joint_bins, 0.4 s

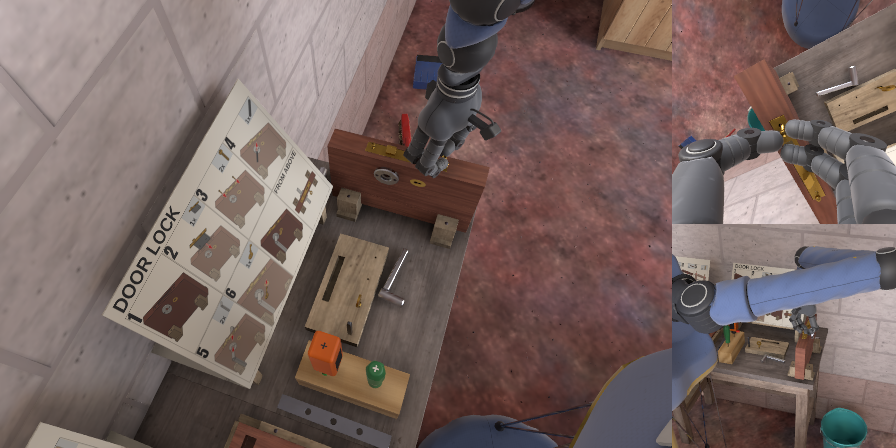R joints 119 58 -124 133 -74 4 82, 555 -336 1026, 0 -1 -100, 20 98 0, 0, tips 0 -12 158, 15 11 160, -15 7 160. Torso joints 761. Base. Camera 355 164 1769, 32 -34 -89, -79 -62 -5

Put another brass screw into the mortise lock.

126 129 127 127 128 126 126 0 128 128 128 128 128 128 128 128 128 128 128 128 128
